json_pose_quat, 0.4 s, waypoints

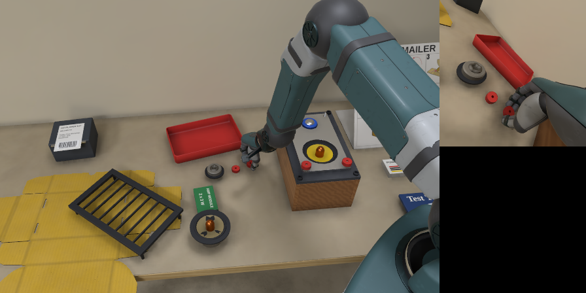R 582 -247 15, 0 0 -100, 89 -45 0, 16, tips 15 31 124, 23 62 125, 7 62 125. Base. Camera 110 386 839, 49 -53 -69, -75 -66 -3
{"arm": {"position": [0.582, -0.247, 0.015], "rotation": [0.000, -0.852, -0.524, 0.000], "gripper": 0.016, "thumb": [0.015, 0.031, 0.124], "index": [0.023, 0.062, 0.125], "middle": [0.007, 0.062, 0.125]}, "base": [0.000, 0.000, 0.000]}

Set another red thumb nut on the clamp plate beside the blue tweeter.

{"arm": {"position": [0.576, -0.264, 0.159], "rotation": [-0.002, -0.860, -0.510, -0.001], "gripper": 0.002, "thumb": [0.016, 0.039, 0.122], "index": [0.023, 0.058, 0.124], "middle": [0.006, 0.057, 0.123]}}
